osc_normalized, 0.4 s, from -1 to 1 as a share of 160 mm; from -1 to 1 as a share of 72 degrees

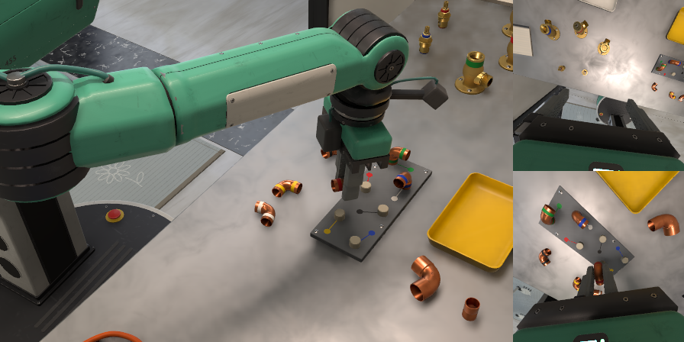R 649 4 60, -5 -4 -100, 72 -69 -1, 16. L 602 374 245, 0 0 -100, 0 -100 0, 110. Camera 904 -583 688, -41 60 -69, 85 52 -5

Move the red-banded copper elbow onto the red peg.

[0.016, 0.103, -0.011, -0.024, 0.044, -0.555, 1.00, 0.000, 0.000, 0.000, 0.000, 0.000, 0.000, -1.00]
